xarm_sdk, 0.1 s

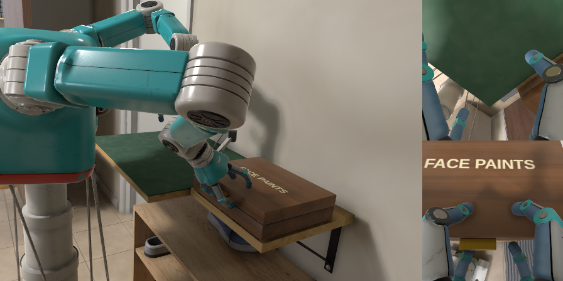R 439 -180 70, 67 19 -72, -28 -83 -48, 70, tips 0 -42 123, 42 0 123, 0 42 123, -42 0 123. L 368 132 172, 0 1 -100, 96 28 0, 110, tips 0 62 123, 96 0 108, 0 -61 123, -96 0 109. Base. Camera 145 -928 427, 28 92 -29, 96 -27 8
right.set_servo_cartesian([439.1, -180.1, 69.8, -145.9, -30.3, -37.5])
right.set_gripper_position(474)
right.move_thumb(0.0, -41.7, 123.3)
right.move_index(41.6, 0.0, 123.2)
right.move_middle(0.0, 42.1, 123.0)
right.move_ring(-42.0, 0.0, 123.1)
left.set_servo_cartesian([367.8, 131.6, 171.6, 180.0, -0.5, 106.4])
left.set_gripper_position(740)
left.move_thumb(0.0, 61.8, 123.2)
left.move_index(96.1, 0.0, 108.4)
left.move_middle(0.0, -61.4, 123.1)
left.move_ring(-95.9, 0.0, 108.9)
base.move(0.0, 0.0, 0.0)

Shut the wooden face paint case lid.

right.set_servo_cartesian([439.5, -179.1, 66.4, -145.9, -30.2, -37.5])
right.set_gripper_position(475)
right.move_thumb(0.0, -42.0, 122.5)
right.move_index(42.2, 0.0, 122.7)
right.move_middle(0.0, 41.3, 123.0)
right.move_ring(-40.4, 0.0, 123.0)
left.set_servo_cartesian([368.0, 131.4, 171.9, 179.8, -0.5, 106.5])
left.set_gripper_position(744)
left.move_thumb(0.0, 61.9, 123.1)
left.move_index(96.0, 0.0, 108.7)
left.move_middle(0.0, -62.0, 123.5)
left.move_ring(-96.2, 0.0, 108.7)
base.move(-0.1, 0.0, 0.0)
